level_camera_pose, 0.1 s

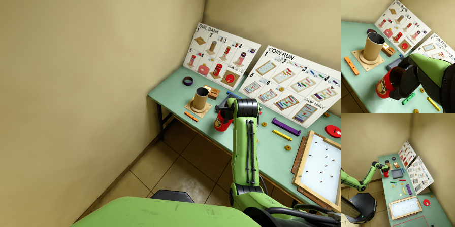R 270 584 387, 0 100 0, 34 0 94, 67, tips 14 7 124, 24 89 125, 7 90 125, -10 40 60. Base. Camera 722, 0 83 56, 100 0 0
R568646347500600500534500594067t500500500i500500500m500500500r500500500 B500500500

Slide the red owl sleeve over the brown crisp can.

R566636349501600502532497595052t501516499i499491500m500492499r500500499
